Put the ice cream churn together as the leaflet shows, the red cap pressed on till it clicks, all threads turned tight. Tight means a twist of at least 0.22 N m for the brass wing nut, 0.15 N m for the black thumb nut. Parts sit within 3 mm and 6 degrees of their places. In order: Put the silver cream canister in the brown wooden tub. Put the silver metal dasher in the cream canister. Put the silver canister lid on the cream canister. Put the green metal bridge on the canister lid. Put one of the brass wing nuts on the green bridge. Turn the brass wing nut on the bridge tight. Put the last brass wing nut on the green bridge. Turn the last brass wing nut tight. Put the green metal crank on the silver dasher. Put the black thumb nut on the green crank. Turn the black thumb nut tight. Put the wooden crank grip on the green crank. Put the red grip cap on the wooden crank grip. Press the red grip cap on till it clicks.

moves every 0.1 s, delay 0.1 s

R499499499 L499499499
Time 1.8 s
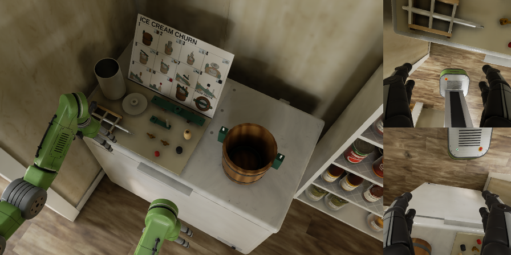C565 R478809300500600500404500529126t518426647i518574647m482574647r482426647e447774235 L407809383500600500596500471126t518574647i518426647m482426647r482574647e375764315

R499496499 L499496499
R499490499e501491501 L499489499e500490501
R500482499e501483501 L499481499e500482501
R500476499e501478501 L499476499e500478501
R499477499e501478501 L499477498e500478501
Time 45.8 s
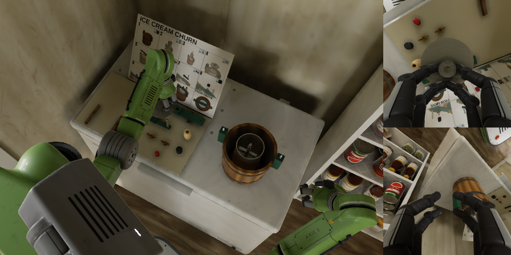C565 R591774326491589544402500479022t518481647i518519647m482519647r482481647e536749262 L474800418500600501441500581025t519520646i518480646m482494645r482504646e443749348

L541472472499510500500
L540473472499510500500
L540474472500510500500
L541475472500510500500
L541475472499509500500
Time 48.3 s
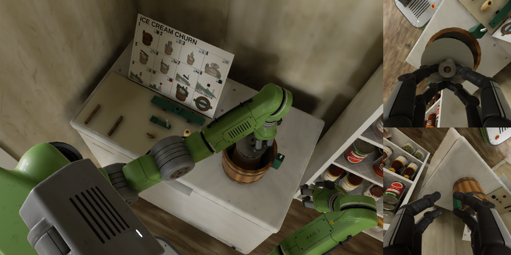C565 R591774326491589545402500479022t518481647i518519647m482519647r482481647e536750262 L551772369500600500483500599025t519520646i518480646m482494645r482504646e484729334

hold
hold
L498500500
hold
L498500501
L498504501
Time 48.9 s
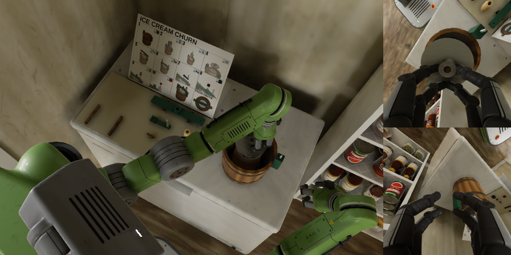C565 R591774326491589545402500479022t518481647i518519647m482519647r482481647e536750262 L551773369500600500483500599025t519520646i518480646m482494645r482504646e484729334

L498510501
L498513501
L499513501
L499514501
L500515502
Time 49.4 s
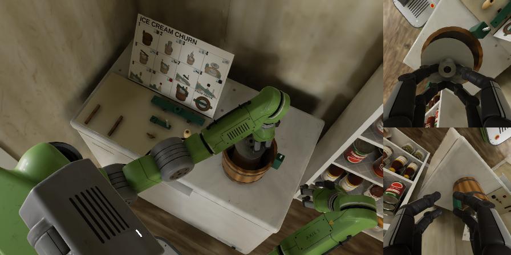C565 R591774326491589545402500479022t518481647i518519647m482519647r482481647e536750262 L551778370500600500483500599025t519520646i518480646m482494645r482504646e484732335

L501516505
L503518509
L503518509
L502516507
L500513503
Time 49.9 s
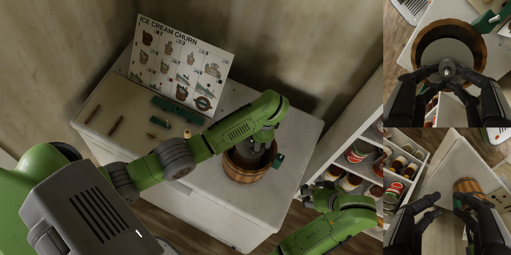C565 R591774326491589545402500479022t518481647i518519647m482519647r482481647e536750262 L553788373500600500483500599025t519520646i518480646m482494645r482504646e485736337

L499512501
L498508500
L498503499
hold
hold
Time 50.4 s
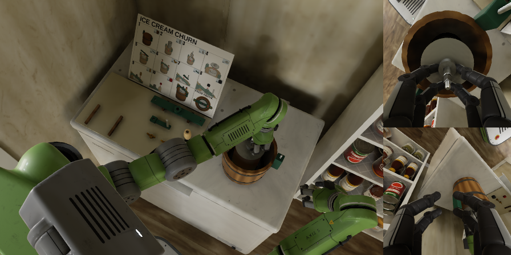C565 R591774326491589545402500479022t518481647i518519647m482519647r482481647e536750261 L553793374500600500483500599025t519520646i518480646m482494645r482504646e485738337

hold
L498500500t500490497i500514496m500512495r500487494
Lt500501500i500501500m500501500r500499500
Li500499500m500499500r500501500
Lt500501500i500499500m500499500r500501500
Lt500501500i500498500m500498499r500502499
Lt500502500i500497500m500498499r500502499
Lt500509500i500491500m500487500r500513500
Lt500511500i500487500m500481501r500521501
